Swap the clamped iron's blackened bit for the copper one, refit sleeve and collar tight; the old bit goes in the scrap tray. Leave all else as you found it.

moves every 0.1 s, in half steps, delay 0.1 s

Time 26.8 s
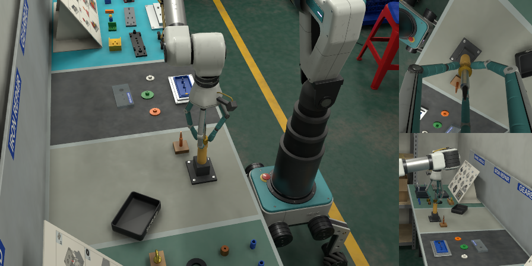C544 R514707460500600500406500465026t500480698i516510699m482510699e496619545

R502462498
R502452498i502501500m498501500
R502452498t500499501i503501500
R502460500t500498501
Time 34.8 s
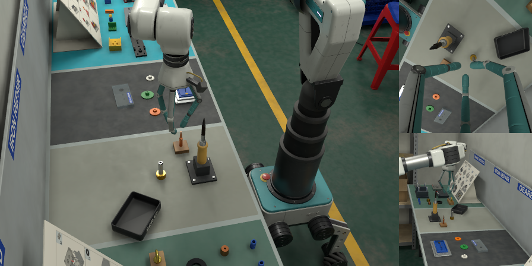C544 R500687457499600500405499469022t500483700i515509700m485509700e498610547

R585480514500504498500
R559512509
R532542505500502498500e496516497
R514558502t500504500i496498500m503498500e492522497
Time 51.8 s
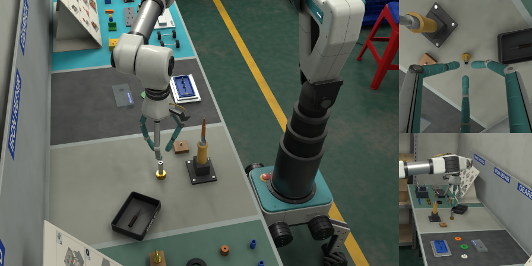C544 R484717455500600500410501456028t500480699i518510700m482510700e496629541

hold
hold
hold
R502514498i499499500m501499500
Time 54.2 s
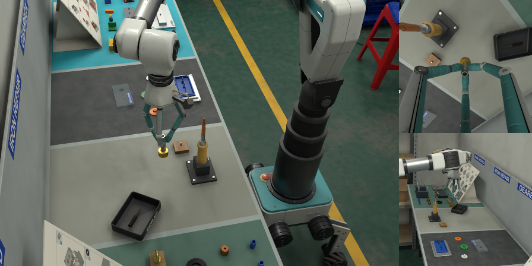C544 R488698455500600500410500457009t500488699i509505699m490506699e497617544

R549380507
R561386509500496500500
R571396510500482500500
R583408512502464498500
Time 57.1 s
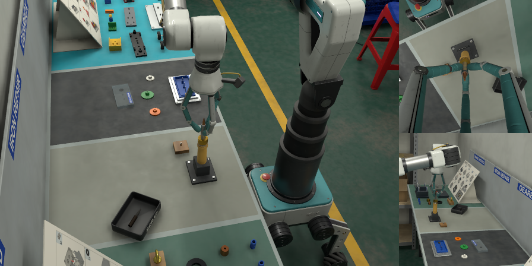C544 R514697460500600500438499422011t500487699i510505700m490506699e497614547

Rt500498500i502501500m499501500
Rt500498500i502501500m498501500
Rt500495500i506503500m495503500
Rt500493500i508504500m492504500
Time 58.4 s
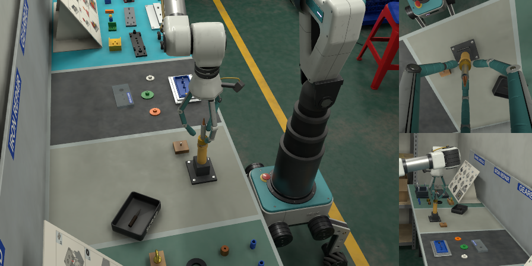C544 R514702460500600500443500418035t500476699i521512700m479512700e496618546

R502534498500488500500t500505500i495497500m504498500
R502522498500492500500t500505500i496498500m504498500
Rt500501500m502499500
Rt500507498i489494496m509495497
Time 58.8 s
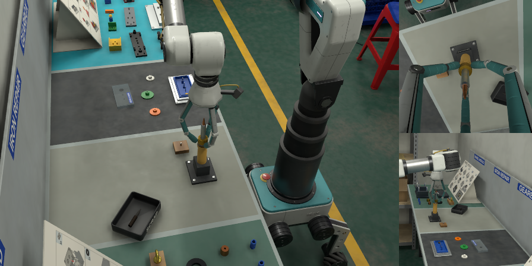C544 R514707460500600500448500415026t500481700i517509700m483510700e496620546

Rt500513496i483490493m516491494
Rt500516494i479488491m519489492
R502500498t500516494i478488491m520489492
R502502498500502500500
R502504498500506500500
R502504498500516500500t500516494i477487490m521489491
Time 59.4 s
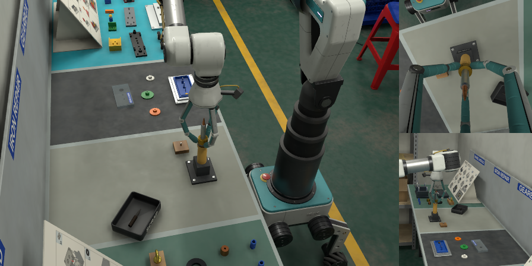C544 R514707460500600500447500415022t500482698i515508699m485509699e496621546

R502502498500532500500t500519494i474486489m524487490
R500502498500560500500t500521493i471484487m527485488
R502502498500586500500t500522492i469484486m528484487
R502502498500612500500e505482497
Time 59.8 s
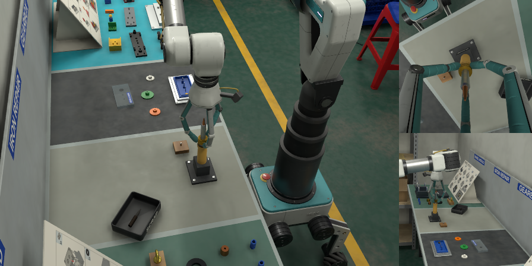C544 R514707460500600500423500436021t500483698i515508699m485509698e496620546

R502502498500628502500
R502502498500636502500
R502502498500640500500
R500502498500640500500
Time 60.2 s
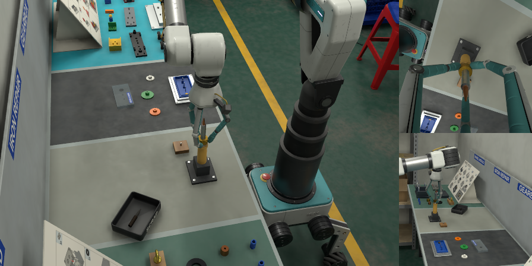C544 R514707460500600500400500509021t500483698i515508699m485509698e497616545

R500502498500640500500e507476497
R502502498500640500500
R500500498500640500500
R500502498500640500500
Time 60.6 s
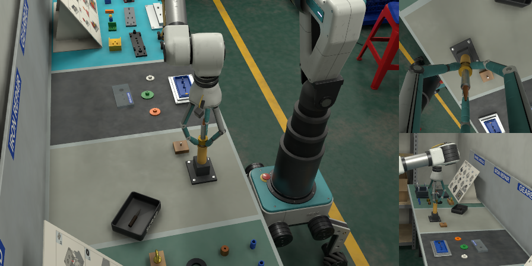C544 R514707460500600500441500581021t500483698i515508699m485509698e498612544

R500500498500640502500
R502500498500640502500
R500500498500640502500e513468492
R500500498500640500500
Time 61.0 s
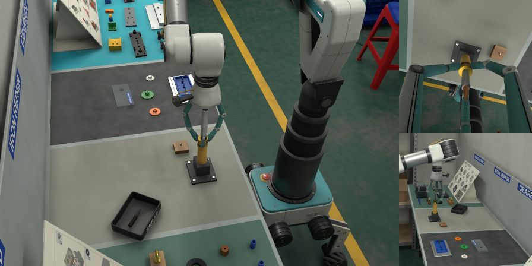C544 R514707460500600500522500598021t500483698i515508699m485509698e500607543

R500500498500640500500
R500500498500640500500
R502500498500640502500e518464490
R502500498500640502500
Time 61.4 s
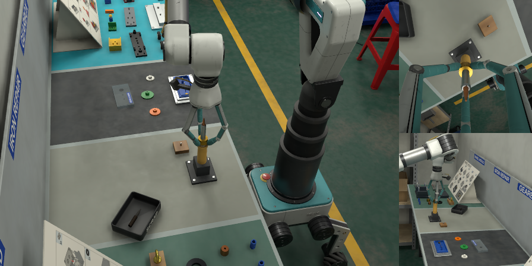C544 R514708460500600500582500557021t500483698i515509699m485509698e502603542

R502500498500640502500
R500500498500640500500t500517495i472486488m524486489e525462483
R500500498500636500500t500514496i476489490m521488491
R500500498500620500500t500517495i472487488m524486490
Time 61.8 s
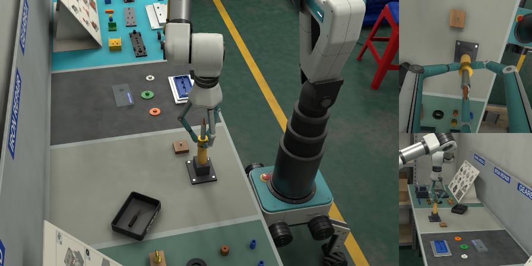C544 R514708460500600500594500466022t500483698i515509699m485509698e507594539

R502500498500596502500t500514496i477489491m519488492
R502500498500556500500t500505499i492496498m507496498
R500500498500514500500t500499500i501500500m500501500
R500500498500468500500i501501500m499501500
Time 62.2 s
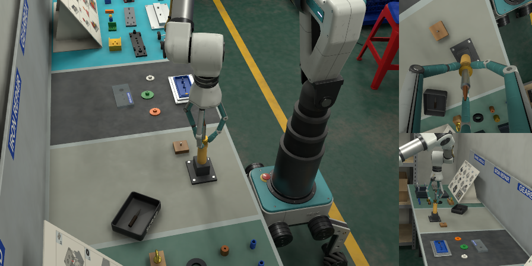C544 R514708460500600500572500431024t500482698i517509699m485510699e510590537

R502500498500430500500t500499500i501501500m498501500
R504498499500400500500t500498500i501500500m498501500
R502498498500380500500t500496500i502501500m497501500
R502498498500370500500
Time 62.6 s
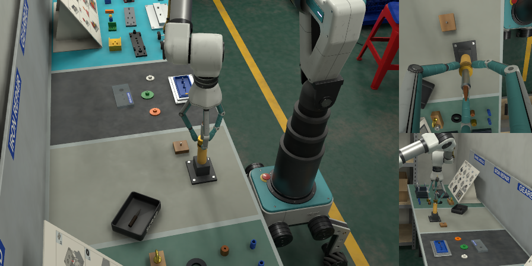C544 R514708460500600500594500467028t500480698i519510700m483511699e507593539

R502498498500368500500i503502500m497501500
R502498498500366500500t500499501e480536511
R502498498500366500500t500498501m498501501
R502498498500366500500
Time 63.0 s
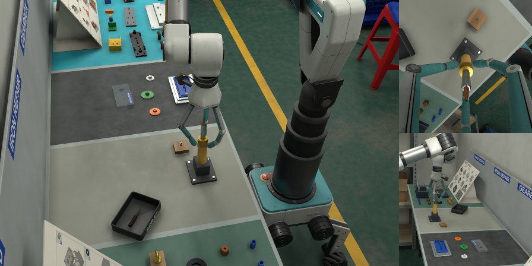C544 R514708460500600500584500555036t500476699i522512700m479512699e502602542

R502498498500368500500
R502500498500368500500t500499500
R504500501500366500500e487532508
R504500499500366500500
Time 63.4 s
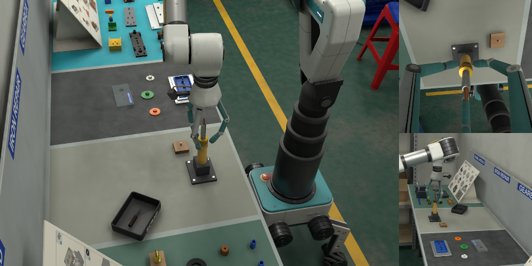C544 R514708460500600500518500598038t500475699i522512700m478513700e499608544

R502498498500366500500
R502498498500366500500
R500498498500366500500e491526507
R502498500500366500500
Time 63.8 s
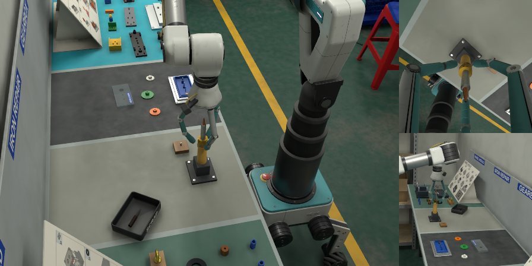C544 R514708460500600500440500580038t500475699i522512700m478513700e498613545

R502498498500366500500
R504498499500366500500
R504500499500368500500e495518503
R502500498500368500500
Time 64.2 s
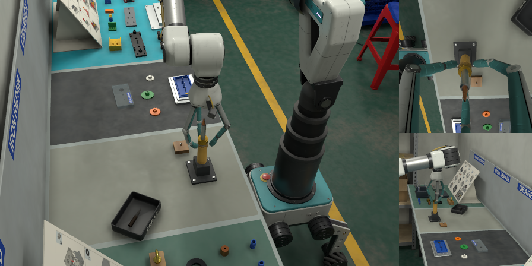C544 R514708460500600500402500522038t500475699i522512700m478513700e497616545

R502498498500366500500
R502500498500366500500
R502498498500372500500t500502500i497499500m503498500
R502498498500396500500t500505500i495498500m505497500
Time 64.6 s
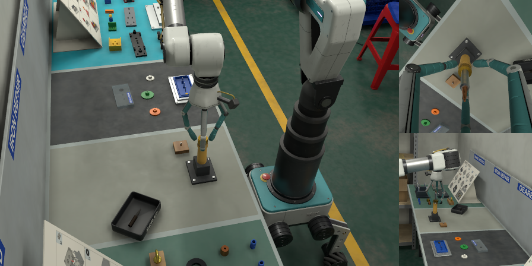C544 R514708460500600500423500437036t500475699i521512700m479512700e496620546

R502498498502424500500i495497500m505497500
R502500498502458500500t500504500i495497500m505497500
Rt500504500
R502498498t500501500i499499499m502499499
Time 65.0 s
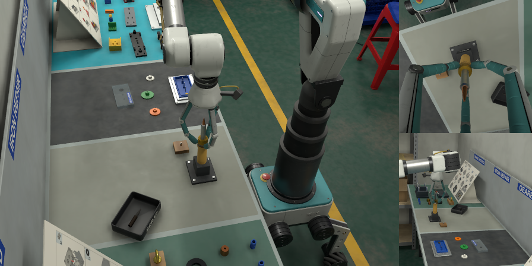C544 R514708460500600500448500415026t500480699i516509700m484509700e496622546

Rt500509497i488493495m513493495
Rt500518493i477486490m524486489
R502498498500504502500t500524491i469482486m531482485
R502498498500528502500i470482486
R502498500500558502500e502486502
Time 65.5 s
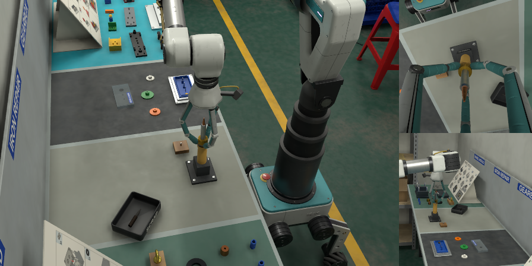C544 R514708460500600500445500417021t500482698i514508699m486509699e496621545

R502498500500594500500
R502498498500622500500i470484486m529481486
R502498498500638500500t500519493i473487488m524482488
R502498498500644502500t500515495i478490491m519485491
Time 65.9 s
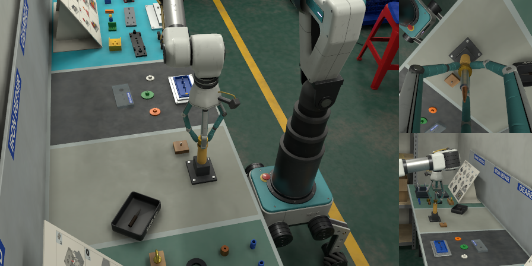C544 R514708460500600500405500468021t500482698i515507699m486510699e496619545

R502498498500646502500i478490492e504480501
R502498498498648502500
R502498498498648500500t500516495m521485491e506474499
R502498498500646500500
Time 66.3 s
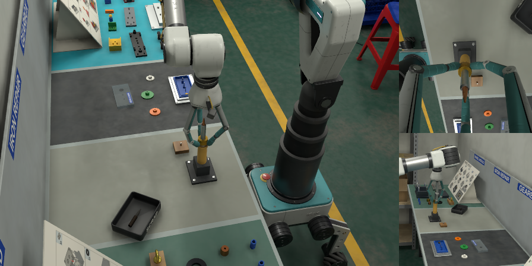C544 R514708460500600500410500544022t500482698i514508699m485509699e497616545

R502498498500646500500t500517494i478488491m522484490
R503498496500646502500i477488490m523484489
R502498498500646502500t500517494m524483489e511470494
R502498498500646502500t500519493i474485488m527481487
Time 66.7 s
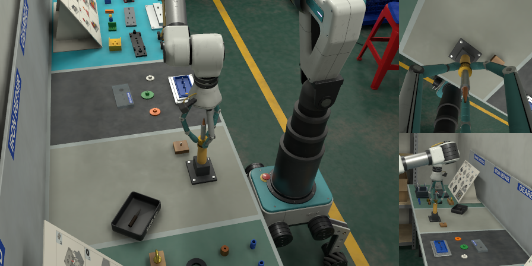C544 R514708460500600500489500599022t500482698i514509699m485509699e499610544

R503498496500648500500t500522492i471484486m530480485
R503498496500648500500
R500498498500646500500i470483486e516466490
R500496498500646502500m530479485
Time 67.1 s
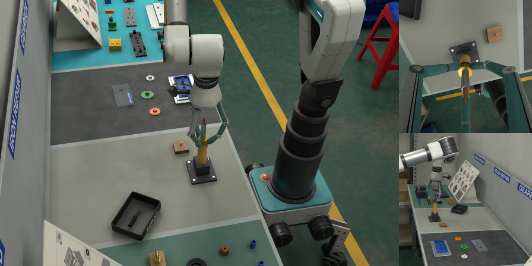C544 R514708460500600500571500571021t500483698i514509699m486510699e501604542

R500496498500646502500
R500498498500648502500
R500498498500648502500
R500496498500644502500
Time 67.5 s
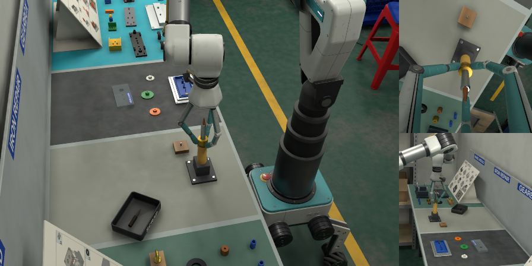C544 R514708460500600500600500501021t500483698i514509699m486510699e504599541

R500498498500624502500e524464485
R500498498500598500500t500516495i476488490m522483490
R500496498500556500500t500506498i492496497m508494497
R500496498500516500500t500499500i500501500m499500500
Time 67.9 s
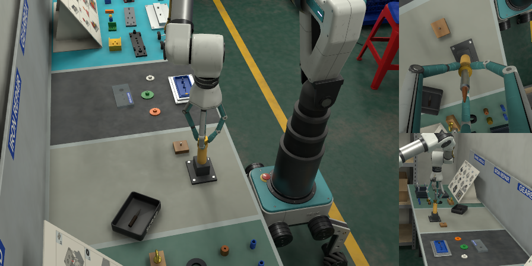C544 R514708460500600500574500433022t500482698i515509699m486510699e509592538

R500498498500468500500t500499500i501501500m499501500
R500498500500430500500t500499500i500501500m498501500
R502498498500394500500t500498500i501500500m498501500
R502498500500372500500t500496500i503501500m497502500
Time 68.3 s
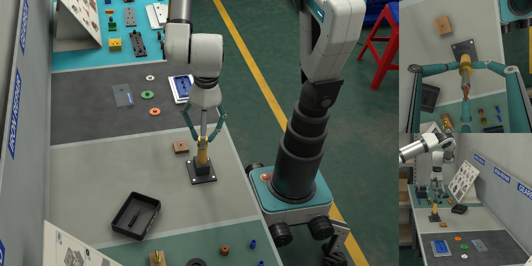C544 R514708460500600500588500452027t500480698i517511699m484511699e508593538

R502498498500360500500t500498500
R502500498500356500500i503501500m497501500e478540513
R502500498500354500500t500499501i502501500m497501500
R502500498500352500500t500498501i502501500
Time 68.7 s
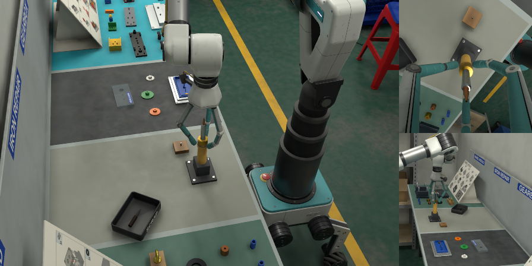C544 R514708460500600500590500545034t500477699i521512700m480513699e502602542

R502498498500352500500m498500500
R502498500500354500500t500499500
R502498500500354502500e489528506
R502498498500354502500
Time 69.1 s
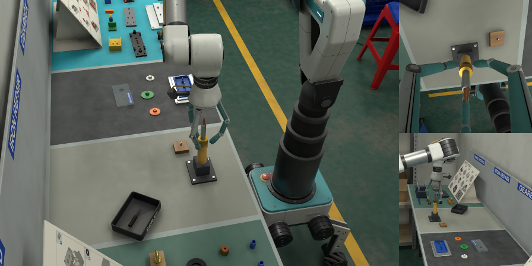C544 R514708460500600500521500598038t500475699i522513700m478513699e499608544

R504498499500354500500
R504500499502354500500
R502500498502354500500
R502498498500352500500
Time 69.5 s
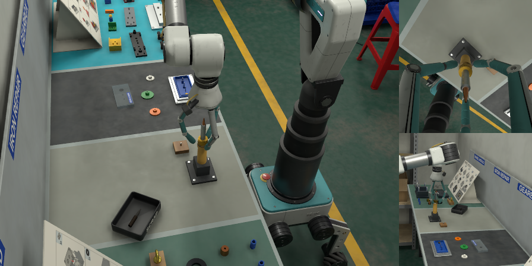C544 R514708460500600500437500578038t500475699i522513700m478513699e498613544

R502498498500352500500e493524503
R502498498500352500500
R502500498500354500500
R502498498502354500500
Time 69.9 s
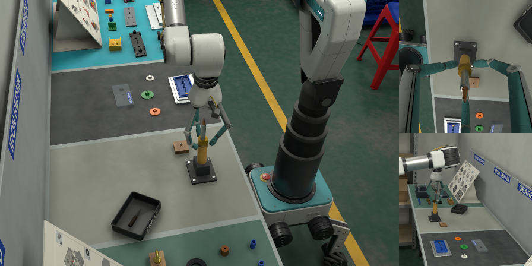C544 R514708460500600500400500499038t500475699i522513700m478513699e496617545

R502498500502354500500
R502498498502358500500t500502500i497499500m502499500
R502498498500386498500t500504500i496497500m504497500
R502500498500420500500t500504500i496497500m504497500
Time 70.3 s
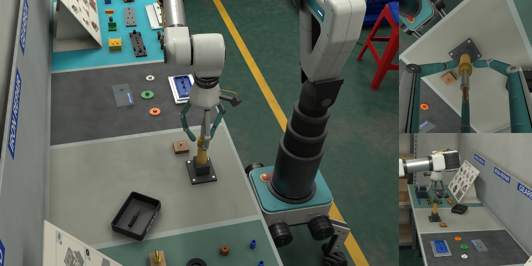C544 R514708460500600500434500425033t500477699i519511700m480512699e496621546

R502498498500458500500t500504500i496497500m504497500
Rt500504500i496498500m504498500
Rt500500501i499500500m501500500
Rt500507497i490494496m509495496
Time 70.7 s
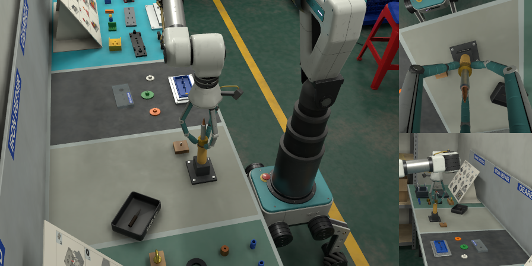C544 R514708460500600500449500414024t500480699i516509699m484509699e496622546

Rt500516494i481488492m519489492
R502498498500504500500t500522491i473484487m527485488
R502498498500526500500e500494500
R502498498500558500500t500521492i473483487
R502498498500594500500i473482487m527484488
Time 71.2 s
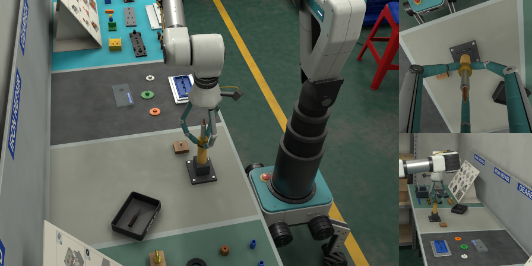C544 R514708460500600500437500422021t500482698i515509699m486509698e496621546

R502498498500622500500t500522493i472482487
R502498498500638500500t500522492m527483487e505480497
R502498498500646500500
R503498496500646502500i471482486
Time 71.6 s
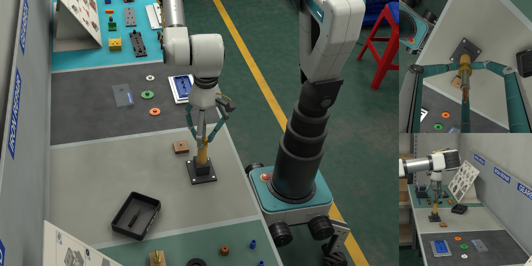C544 R514708460500600500402500479021t500482698i515509699m486508698e496619546

R503498496500646502500
R503496496500646500500e507476495
R503498496500648500500
R503498496500648500500
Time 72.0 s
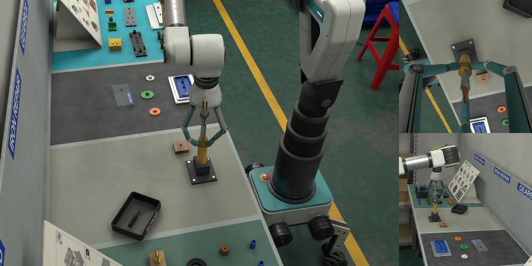C544 R514708460500600500422500563021t500482698i514509699m485508698e497615545

R503498496500646502500
R501498496500646502500
R500496498500646502500i472480486m528483487e511468496
R500498498500648502500
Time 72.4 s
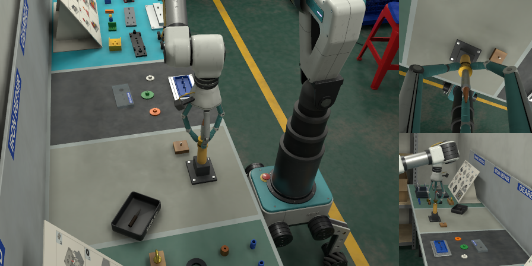C544 R514708460500600500511500599021t500483698i515509699m486509698e499609543

R500498498500648502500
R500498498500646502500e515464494
R500498498498646502500
R500498498500646502500
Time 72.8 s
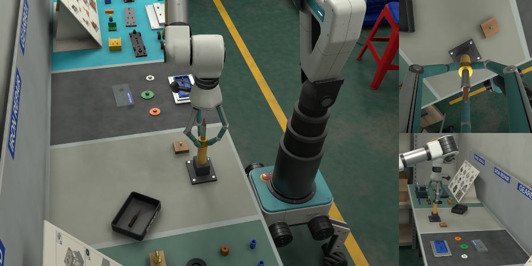C544 R514708460500600500584500554021t500483698i515508699m486509698e502603542

R500496498500648500500
R498496498500648500500m526482487
R500498500500644502500e524460485
R500498500500624502500
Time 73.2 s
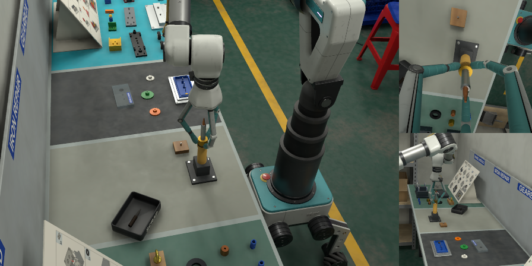C544 R514708460500600500595500468021t500482698i515508699m486509698e506596539

R500496500500598502500t500516495i478486491m520486492
R500498500500556500500t500506499i492495498m507495498
R500498500500516500500t500499500i501500500m500501500
R500498500500468500500i501500500m499500500
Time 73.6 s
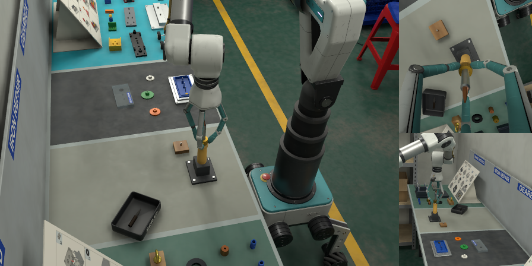C544 R514708460500600500573500432024t500481698i517509700m486510699e508592538

R502498500500430500500t500498499i501500499m498500499
R502498500500394500500t500498500i501500500m498500500
R502498498500372500500t500497500i502501499m498502500
R502498498500358500500t500499500e478540509
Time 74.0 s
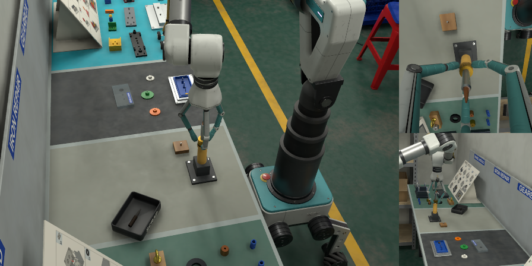C544 R514708460500600500598500480029t500479698i519510699m483511699e505597540

R502498498500354500500m499501500
R504498499500354500500t500499501i502501501m497501500
R504500499502354500500t500498502i502502501
R502498498500354500500t500497501m497501500
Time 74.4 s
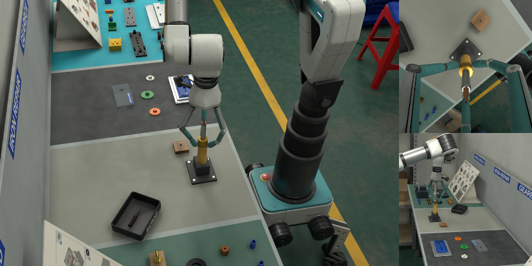C544 R514708460500600500584500555033t500477699i521511699m481512699e502602542

R502498498500354500500
R502498498500354500500m499500501e485532508
R502500500500352500500
R502500498500352500500
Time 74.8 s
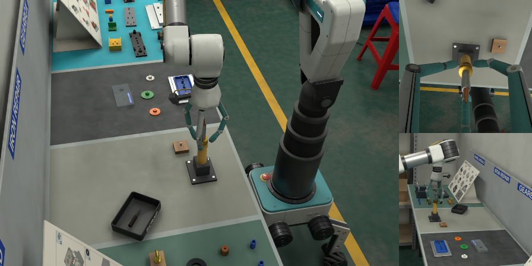C544 R514708460500600500499500600037t500475699i522513699m478513700e499610544

R502498498500352500500
R502498498500354500500e491528505
R502498498500354500500
R502500498500354500500
